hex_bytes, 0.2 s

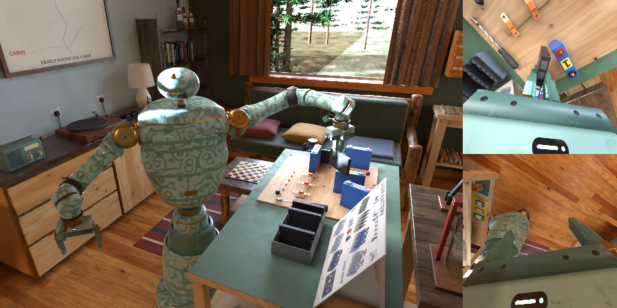R -554 752 875, -3 100 9, -97 0 -26, 110. L 453 562 1234, 1 100 0, 96 -1 29, 14. Base. Camera 802, -1 41 91, 100 2 0

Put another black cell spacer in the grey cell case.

80080080080080080000063E60C8137E6807B6DFFF800800800
